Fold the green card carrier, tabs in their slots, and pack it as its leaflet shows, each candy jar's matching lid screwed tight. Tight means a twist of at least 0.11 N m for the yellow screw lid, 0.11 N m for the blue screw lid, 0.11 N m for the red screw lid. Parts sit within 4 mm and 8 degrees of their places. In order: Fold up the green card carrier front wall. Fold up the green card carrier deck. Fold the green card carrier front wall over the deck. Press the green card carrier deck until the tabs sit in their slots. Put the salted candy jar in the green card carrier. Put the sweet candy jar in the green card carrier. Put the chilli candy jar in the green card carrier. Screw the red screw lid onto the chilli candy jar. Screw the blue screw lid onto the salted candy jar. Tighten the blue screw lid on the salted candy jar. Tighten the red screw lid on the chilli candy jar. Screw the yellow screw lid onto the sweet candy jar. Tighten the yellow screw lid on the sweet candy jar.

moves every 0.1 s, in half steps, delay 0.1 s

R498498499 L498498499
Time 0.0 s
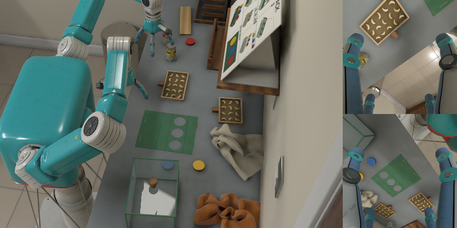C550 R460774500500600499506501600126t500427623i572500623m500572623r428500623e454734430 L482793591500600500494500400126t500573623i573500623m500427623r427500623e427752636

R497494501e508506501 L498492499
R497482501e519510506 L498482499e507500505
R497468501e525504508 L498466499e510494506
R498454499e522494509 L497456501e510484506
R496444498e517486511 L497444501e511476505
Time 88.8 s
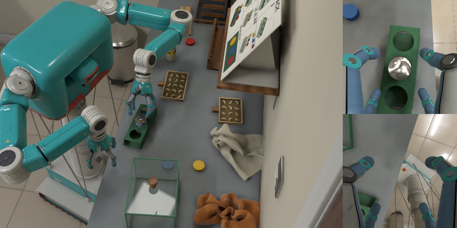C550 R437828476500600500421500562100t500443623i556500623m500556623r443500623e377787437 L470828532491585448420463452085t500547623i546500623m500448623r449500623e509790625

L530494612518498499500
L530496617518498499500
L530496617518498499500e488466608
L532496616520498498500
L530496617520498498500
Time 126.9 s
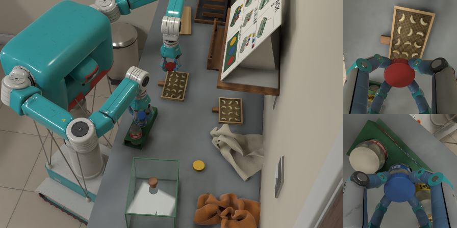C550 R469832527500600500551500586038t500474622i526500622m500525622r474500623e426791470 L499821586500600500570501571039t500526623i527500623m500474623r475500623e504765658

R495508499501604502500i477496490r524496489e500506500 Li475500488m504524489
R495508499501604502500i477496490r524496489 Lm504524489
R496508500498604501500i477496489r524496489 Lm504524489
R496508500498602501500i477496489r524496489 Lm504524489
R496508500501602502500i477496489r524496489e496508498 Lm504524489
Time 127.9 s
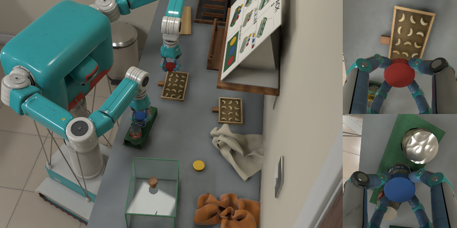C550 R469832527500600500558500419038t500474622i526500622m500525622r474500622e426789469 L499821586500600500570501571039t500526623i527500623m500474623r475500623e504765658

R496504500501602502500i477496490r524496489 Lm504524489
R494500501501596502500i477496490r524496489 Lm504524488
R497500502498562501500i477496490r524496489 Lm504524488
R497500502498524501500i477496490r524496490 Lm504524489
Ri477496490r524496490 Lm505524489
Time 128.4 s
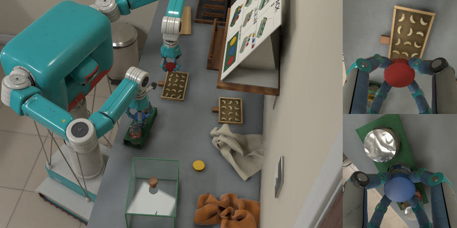C550 R468832527499600500506500400038t500474622i526500622m500525622r474500623e426790470 L499821586500600500570501571039t500526623i527500623m500474622r475500623e504765658

Ri477496490r524496489 Lm505524489
Rt500513495i482497493m500484494r518497493 Lm505524489
Rt500504498i494499498m500494498r507499498 Lm505524489
Rt500499500i501500500m500501500r499500500 Lm505524489
Rt500498500i502500500m500502500r498500500 Lm505524489
Rt500497500i503500500m500503500r497500500 Lm505524489
Rt500496500i503500500m500504500r496500500 Lm505524489
Rt500494500i506500500m500507500r493500500 Lm505524489
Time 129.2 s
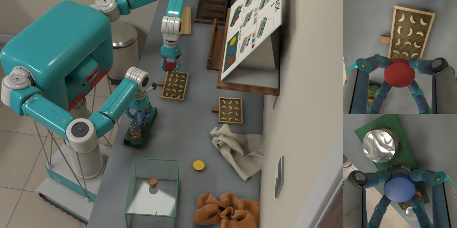C550 R468833527499600500506500400047t500469622i531500623m500529623r470500623e426791470 L499821586499600500570501571039t500526623i527500623m500474622r475500623e504765658

Rt500496501 Lm505524489
Lm505524489
Lt501484493m505524489
Rm500501500 Lt501484493m505524489
Lt501484493m505524489
R498496501500492500500 Lm505524489
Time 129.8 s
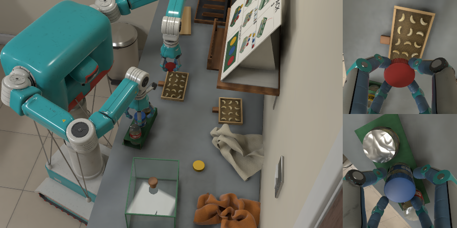C550 R468833527499600500507500400056t500465623i535500623m500534623r465500623e426791470 L499821586500600500570501571039t500526623i527500623m500474622r475500623e504765658

R500486500502458499500 Lm505524489r520500491
R501476502502420499500 Lm505524489
R501478502499400498500 Lm505524489
R499486503499396498500 Lm505524489
R498492501500396500500 Lm505524489
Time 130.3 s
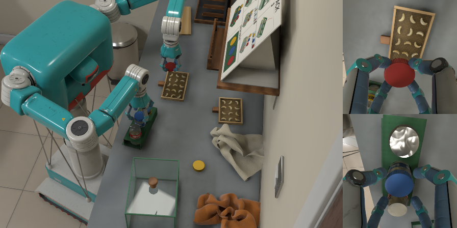C550 R468829527500600500575500434056t500465623i535500623m500535623r465500623e426788470 L499821586500600500570501571039t500526623i527500623m500474622r475500623e504765658

R497496499500398500500 Lm505524489
R497496499502396499500 Lm505523489
R498498501502396499500 Lm505523489
R498498501500396500500 Lm505524489
R498498501500398500500 Lm505524489
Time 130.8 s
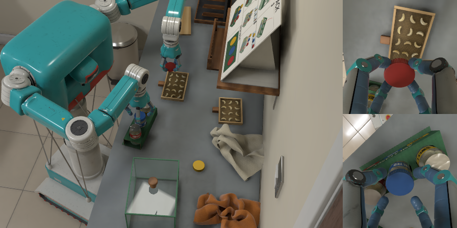C550 R468829527500600500597500524056t500465623i535500623m500535623r465500623e426788470 L499821586499600500570501571039t500526623i527500623m500474622r475500623e504765658

R498496501500398500500 Lm505523489
R500498500500396500500e500492500 Lm505523489
R500498500499396498500 Lm505523489
R498496501501398497500 Lm505523489
R498498501502396499500 Lm505523489
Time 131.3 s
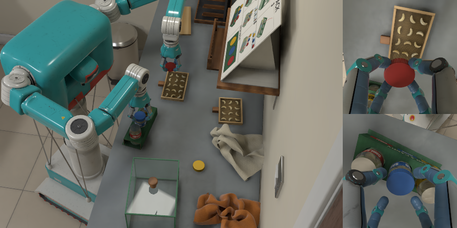C550 R469829527500600500545500589056t500465623i535500623m500535623r465500623e426787469 L499821586499600500570501571039t500526623i527500623m500474622r475500623e504765658

R498498501500396500500 Lm505523489
R498498501500396500500 Lm505523489
R498496501500396500500 Lm506523489
R498496501500396500500 Lm506523489
R498498501499396498500 Li474500488m506523489
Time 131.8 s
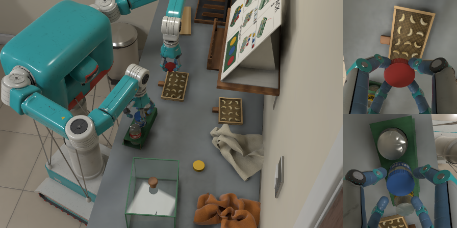C550 R468829527499600500444500583056t500465623i535500623m500535623r465500623e426787470 L499821586499600500570501571039t500526623i527500623m500474622r475500623e504765658

R498498501501396497500 Lm506523489
R498496501502398499500 Li475500488m506523489
R498496501500396500500 Lt501483493m506523489
R498498501500396500500 Lt501483493m506523489
R498504501500396500500 Lt501484493m506523489
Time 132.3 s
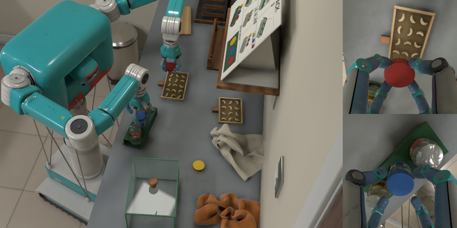C550 R468829527499600500400499501056t500465623i535500623m500535623r465500623e426786470 L499821586499600500570501571039t500526623i527500623m500474622r475500623e504765658

R498510501502398499500 Lt501484493m506523489
R498512501502398499500 Lt501484493m506523489
R498512501499404498500 Lt501483493m506523489
R498506501499438498500 Lt501483493m506523489
Lt501483493m506523489
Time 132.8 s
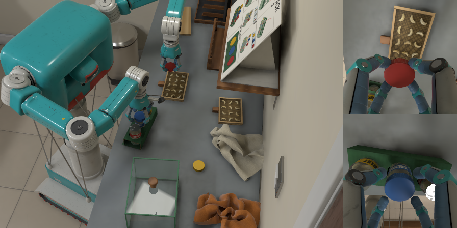C550 R468832527500600500425500434056t500465623i535500623m500535623r465500623e426788469 L499821586499600500570501571039t500526623i527500623m500474622r475500623e504765658

Lt501484493m506523489r519500491
R498498501500500500500 Lt501484493m506523489
Lt501483493m506523489
Rt500504500i497500501m500497501r504500500 Lt501483493m506523490
Rt500505500i496500501m500496501r505500500 Lt501483493m506523490
Rt500505500i496500500m500496500r505500500 Lt501483493m506523490
Rt500505500i495500500m500494500r505500500 Lt501484493m506523489
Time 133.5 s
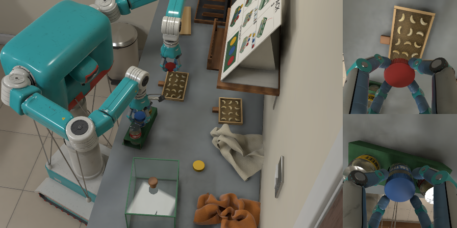C550 R468832527500600500426500433048t500470623i532500623m500532623r469500623e426788469 L499821586499600500570501571039t500526623i527500623m500474623r475500623e504765658

Rt500505500i494500500m500494500r505500500 Lt501484493m506523489
Rt500505500m500495500r505500500 Lt501483493m506523489
Rt500501500i495500500r505500500 Lt501483493m506523489r519500492
Rt500506498i492500497m500492497r507500497 Lt501483493m506523489
Rt500516493i477500490m500476489r522500490 Lt501484493m506523489
Rt500526486i465500479m500465479r534500480 Lt501483493m506523490
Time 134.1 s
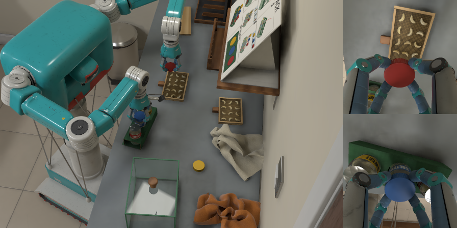C550 R468832527500600500426500433039t500474623i527500623m500527623r473500623e426788469 L499821586499600500570501571039t500526623i527500623m500474622r475500623e504765658

Rt500528484i463500476m500462476r537500477 Li474500487m506523489
Rt500527485 Lm506523489
Rm500462476 Lt501483493i475500488m506523489
Ri464500477 Lm506523489
Lt501483493m506523489
R497498499 Lt501483493m506523489
R497504499 Lt501483493m506523489
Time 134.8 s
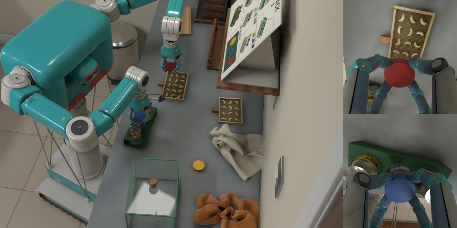C550 R468832527500600500426500433037t500476622i526500622m500526623r474500622e426788469 L499821586499600500570501571039t500526623i526500622m500474622r475500623e504765658

R498510501500508500500e499502498 Lt501483493m506523489
R497512499500542500500e499502498 Lt501483493m506523489
R496510498501580502500 Lt501483493m506523489
R497510499499600503500 Lt501483493m506523489
R497510499499606503500 Lt501483493m506523489
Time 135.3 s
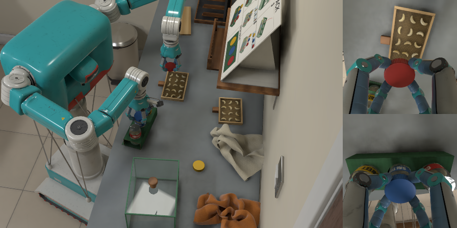C550 R469833527500600500401500485037t500476622i525500622m500526622r474500622e426788469 L499821586500600500570501571039t500526623i526500622m500474622r475500623e504765658

R497510499498606501500 Lt501483493m506523489
R496510498500606500500 Lt501483493m506523489
R497510499501604502500 Lt501483493m506523489
R497510499499604503500 Lt501483493m506523489
R497510499499606503500 Lt501483493m506523489
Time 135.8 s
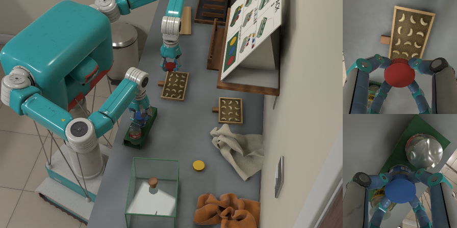C550 R468833527500600500425500566037t500476622i525500622m500527623r474500622e426790469 L499821586500600500570501571039t500526623i526500622m500474622r475500623e504765658

R496510500498606501500 Lt501483493m507523489
R496510500498606501500e500506500 Lt501483493m507523489
R497510499499606503500 Lt501483493m507523489
R497512499501604502500 Lt501483493m507523489
R496512500498606501500 Lt501483493m507523489
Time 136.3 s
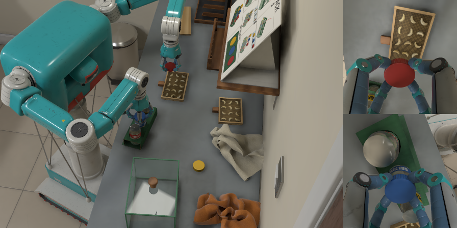C550 R468833527500600501520499598037t500476622i525500622m500527623r474500622e426791469 L499821586500600500570501571039t500526623i526500622m500474622r475500623e504765658

R496514500498606501500 Lt501483493m507523489
R497518499499604503500t500525486i464501478r536501478 Lt501483493m507523489
R497518499501604502500i464501478r536501478 Lt501483493m507523489
R497520499499606503500 Lt501483493m507523489
R498522501499606503500e499496498 Lt501483493m507523489
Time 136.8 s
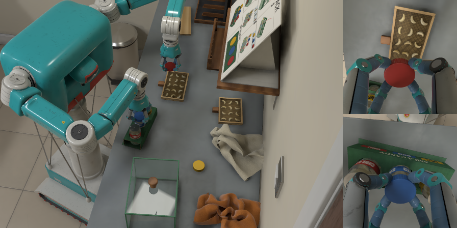C550 R468833527501600500592499539037t500476622i525500622m500527622r474500622e425794469 L499821586500600500570501571039t500526623i526500622m500474622r475500623e504765658

R498522501499606503500e497490495 Lt501483493m507523489
R497522499499606503500e500502500 Lt501483493m507523489
R497522499500598504500 Lt501483493m507523489
R497520499499562503500 Lt501483493m507523489
R497522499499524503500 Lt501483493m507523489
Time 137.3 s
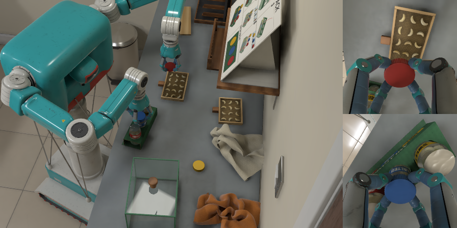C550 R468833527501600500595499467037t500476622i526500622m500526622r474500622e426791469 L499821586500600500570501571039t500526623i526500622m500474622r475500623e504765658

Lt501483493m507523489
Lt501483493m507523489
R496522498501506502500 Lt501483493m507523489
R496522498501526502500 Lt501483493m507523489
R497524499499548503500 Lt501483493m507523489
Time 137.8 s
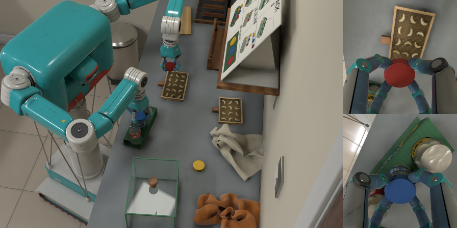C550 R468834527501600500589499455037t500476622i526500622m500526622r474500622e425792469 L499821586500600500570501571039t500526623i526500622m500474622r475500623e504765658

R497524499500558504500 Lt501483493m507523489
R497522499500556504500 Lt501483493m507523489
R497522499499536503500 Lt501483493m507523489
R496520500501516502500 Lt501483493m507523489
R496510500 Lt501483493m507523489
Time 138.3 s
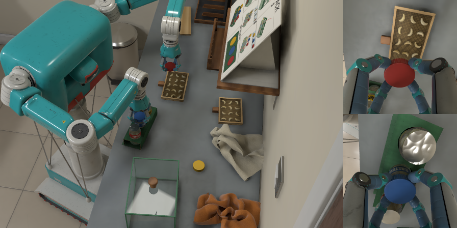C550 R468834527501600500571499429037t500476622i525500622m500526622r474500622e426793470 L499821586500600500570501571039t500526623i526500622m500474622r475500623e504765658

R497500499 Lt501483493m507523489
R497498499 Lt501483493m507523490
Lt501483493m507523490
Lt501483493m507523489
Lt501483493m507523489r518500492
Rt500520490i471500484m500470484r529500485 Lt501483493m507523489
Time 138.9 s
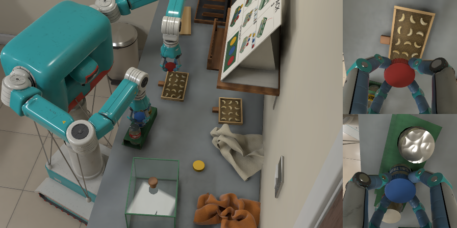C550 R468833527500600500570500429042t500473622i528500623m500528623r472500622e426792469 L499821586500600500570501571039t500526623i526500622m500474623r475500623e504765658

Rt500507497i489500496m500489496r511500496 Lt501483493m507523490
Rt500499500i501500500m500501500r499500500 Lt501483493m507523490
Rt500498500i502500500m500501500r498500500 Lt501483493m507523490
Rt500497500i502500500m500502500r497500500 Lt501483493m507523489
Rt500496500i503500500m500503500r497500500 Lt501483493m507523489
Rt500488500i512500500m500511500r489500500 Lt501483493m507523490
Ri512500500 Lt501483493m507523490
Rt500492500i508500500 Lt501483493m507523489
Rr496500500 Lt501483493m507523489
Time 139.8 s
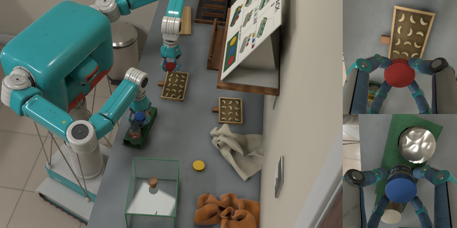C550 R468834527500600501570501429064t500461622i539500623m500538623r462500623e426793469 L499821586500600500570501571039t500526623i526500622m500474623r475500623e504765658

Lt501483493m507523490
Rt500500501r499500501 Lt501483493m507523490
Rt500500501 Lt501483493m507523489
Lt501483493m507523489
R498494501 Lt501483493m507523489
R498476501e501472497 Lt501483493m507523490
R499456498500498500500e503446498 Lt501483493m507523490
R500446488500490500500 Lt501483493m507523489
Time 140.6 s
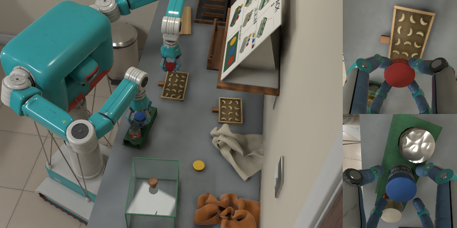C550 R468830527500600500570500429066t500461623i540500623m500540623r460500623e426787469 L499821586499600500570501571039t500526623i526500622m500474623r475500623e504765658

R500448472500476500500 Lt501483493m507523489
R501454446500450500500e475464468 Lt501483493m507523489
R504460422500428500500e464456458 L495498496t501483493m507523490
R504464410500420500500e457466453 L486498476t501483493m507523490
R503466408500418500500e460486458 L477496451t501483493m507523489
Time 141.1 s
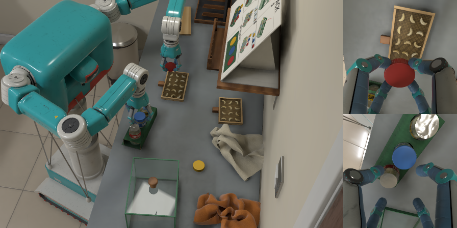C550 R469818514500600500593501464066t500461623i540500623m500540623r460500623e419777460 L499821585499600500570501571039t500526623i526500622m500474623r475500623e505765655

R505466407500416500500e461482465 L466494425t501483493m507523489
R505468407499414498500e457474465 L458494411t501483493m507523489
R506470406499416498500e463474473 L455492406t501483493m507523490
R506474406500414500500 L454494404t501483493m507523490
R507478408500416500500 L454496404t501483493m508523489
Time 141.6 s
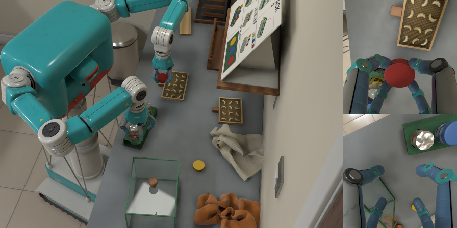C550 R470811489500600500592500539066t500461623i540500623m500540623r460500623e408772452 L489820563499600500570500571039t500526623i526500622m500474623r475500623e508765629

R509482407499416498500 L454494404t501483493m508523489
R509486407499418498500 L454492404499498498500t501483493m508523489
R509486412499422498500 L454494404t501483493m508523490
R508488429497436499500 L454494404t501483493m508523490
R504490451498454501500 L453494407500500500500t501483493m508523489
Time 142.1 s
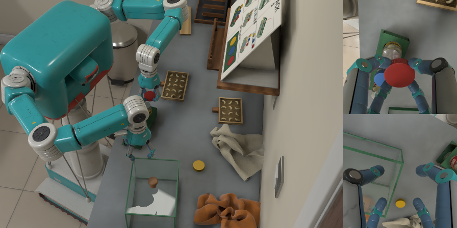C550 R473807464500600501542499591066t500461623i540500623m500540623r460500623e404772449 L477819536500600500569500572039t500526623i526500622m500474623r475500623e501765601

R500494477498476501500 L454494409t501483493m508523489
L457494414t501483493m508523489
L466496432t501483493m508523490
R499496503 L476496454t501483493m508523490
L489496476t501483493m508523489
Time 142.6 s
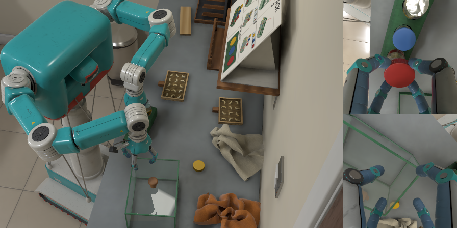C550 R473806459499600500527500596066t500461623i540500623m500540623r460500623e404772449 L466819514500600501570500572039t500526623i526500622m500474623r475500623e488765582

Lt501483493m508523489
Lt501483493m508523489
Lt501483492m508523489
L497500502499500498500t501483492m508523489
L492516502497500490500t501483493m508523489
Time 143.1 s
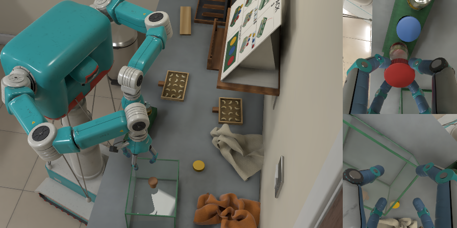C550 R473806459499600500527500596066t500461623i540500623m500540623r460500623e405772449 L466819512501600500570500572039t500526622i526500622m500474623r475500623e487765581

L489534504494498481500t501484493m508523489
L485542506492500474500t501484493m508523489
L487540505492500474500t501484493m508523489
L490530503496500484500t501484493m508523489
L497520502498500492500t501484493m508523489
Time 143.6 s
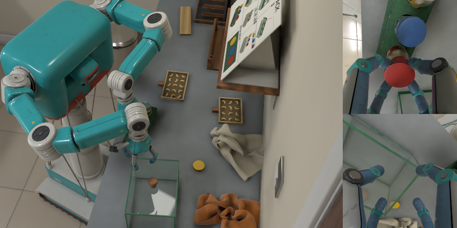C550 R473806459499600500527500596066t500461623i540500623m500540623r460500623e405772449 L463828513518598494569491572039t500526622i526500622m500474623r475500623e486765580

L500512500t501484493m508523489
L502508499t501484493m508523489
L504504500t501484493m508523489
L509500499499500503500t501484493m508523489
L508498498502500511500t501484493m508523489
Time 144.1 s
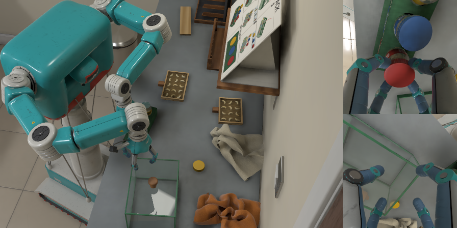C550 R473806459499600500527500596066t500461623i540500623m500540623r460500623e405772449 L465831513519598494569491572039t500526622i526500622m500474623r475500623e486767580

L506500499506500519500t501484493m508523489
L504500500507500524500t501484493m508523489
L502500499507500524500t501484493m508523489
L500504500505500518500t501484493m508523489
L497508502502506508500t501484493m508523489
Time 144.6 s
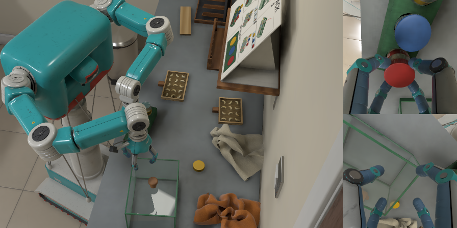C550 R473806459499600500527500596066t500461623i540500623m500540623r460500623e405772449 L466832512502600499569499572039t500526622i526500622m500474623r475500623e488772581

L497506502501542502500t501484493m508523489
L497506502500582500500t501484493i474500488m508523490
L498506501500602500500t501484493i475500488m508523490
L498506501500608500500t501484493m508523490
L499506498500606500500t501484493i476500489m508523490
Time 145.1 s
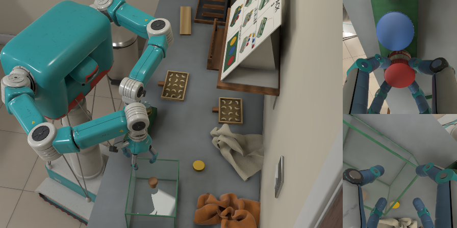C550 R473806459499600500527500596066t500461623i540500623m500540623r460500623e405772449 L465833512500600500599500511039t500526622i526500622m500474622r475500622e488774581

L499506498500606500500t501484493m508523490
L497506499500606500500t501484493m508523490
L497506499498608501500t501484493m508523490
L497506499498608501500t501484493m508523490
L497506499500606500500t501484493m508523490
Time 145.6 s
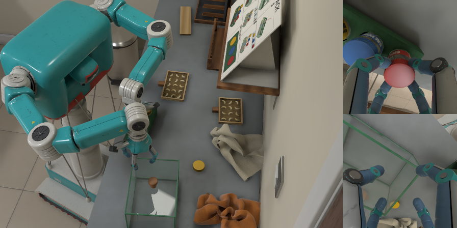C550 R473806460499600500527500596066t500461623i540500623m500540623r460500623e405772449 L465833512499600500572500431039t500526622i526500622m500474622r475500622e488776580

L496506498500606500500t501484493m508523490
L496506498498608501500t501484493m508523490
L497506499498606501500t501484493m508523490
L496506500498606501500t501484493m508523490
L496506500498606501500t501484493m508523490
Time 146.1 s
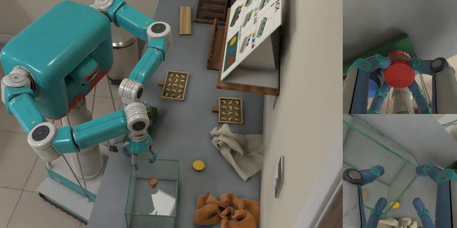C550 R473806460499600500527500596066t500461623i540500623m500540623r460500623e405772449 L465833512500600500484500401039t500526622i526500622m500474622r475500622e488777580

L496506500498608501500t501484493m508523490
L496506500498608501500t501484493m508523490
L494506501498606501500t501484493m508523490
L494506501498606501500t501484493m508523490
L494506501498606501500t501484493m508523490
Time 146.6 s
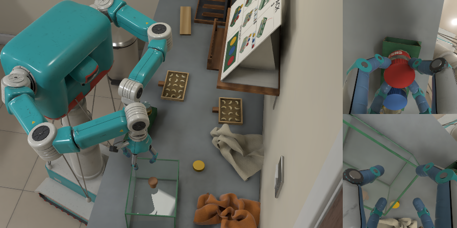C550 R473806460499600500527500596066t500461623i540500623m500540623r460500623e405772449 L465833512500600500409500458039t500526622i526500622m500474622r475500622e488778580

L494506501498608501500t501484493m508523490
L495504503500608500500t501484493m508523490
L495502503500606500500t501484493i475499488m508523490
L495498503501600502500t501484493m508523490
L497498502501564502500t501484493m508523490
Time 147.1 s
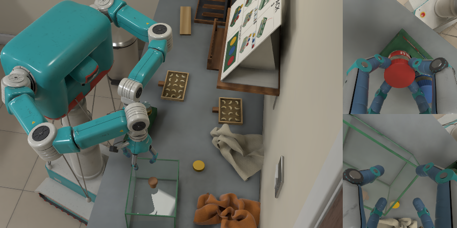C550 R473806459499600500527500596066t500461623i540500623m500540623r460500623e405772449 L465833512500600500414501551039t500526622i526500622m500474622r475500623e489779580

Lt501484493m508523489r518499492
Lt501484493m508523489r518499492
Lt501484493m508523489r518499492
Lt501488495i481500492m503518493r514500495
Lt500496498i493500498m502506498r505500498
Lt500501500i501500500m500499500r499500500
Lt500502500i502500500m500498500r498500500
Lt500503500i503500500m500497500r497500500
Lt500504500i504500500m500497500r496500500
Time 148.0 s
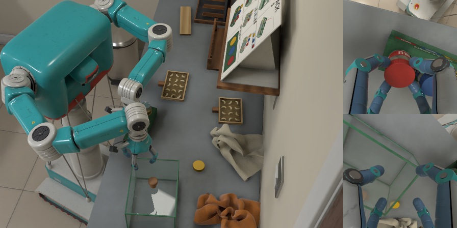C550 R473806459499600500527500596066t500461623i540500623m500540623r460500623e405772449 L464833512500600500425500566044t500529623i528500623m500471623r472500623e489779580

Lt500505500i506500500m500494500r493500500
L499496503t500504500
Lt500503500
hold
hold
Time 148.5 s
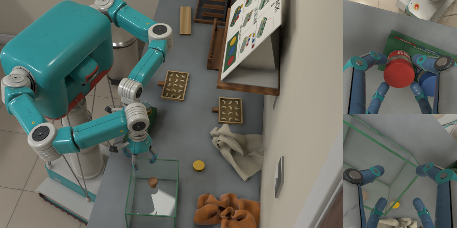C550 R473806459499600500527500596066t500461623i540500623m500540623r460500623e405772449 L464833513500600500425500566056t500535623i535500623m500465623r465500623e489779580

hold
L498494501
L500482500
L500470500500494500500
L500472500500458500500
L500484500500418500500
L500492500500398500500
